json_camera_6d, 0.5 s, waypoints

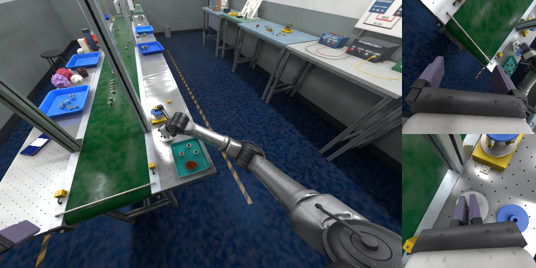R -195 -21 708, -59 14 80, 57 -63 53, 8. L -396 241 272, -15 9 98, 58 -80 17, 94. Base. Head -38 50. Camera 592, 0 -64 -77
{"right": {"position": [-0.195, -0.021, 0.708], "rotation": [-0.578, -0.764, -0.286, 0.568, -0.629, 0.530], "gripper": 0.008}, "left": {"position": [-0.396, 0.241, 0.272], "rotation": [-0.799, -0.597, -0.070, 0.581, -0.797, 0.166], "gripper": 0.094}, "base": [0.000, 0.000, 0.000], "head": [-0.665, 0.874]}

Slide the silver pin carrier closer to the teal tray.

{"right": {"position": [-0.177, -0.005, 0.704], "rotation": [-0.561, -0.783, -0.267, 0.605, -0.609, 0.513], "gripper": 0.000}, "left": {"position": [-0.396, 0.241, 0.272], "rotation": [-0.799, -0.597, -0.070, 0.581, -0.797, 0.166], "gripper": 0.094}, "base": [0.000, 0.000, 0.000], "head": [-0.664, 0.874]}
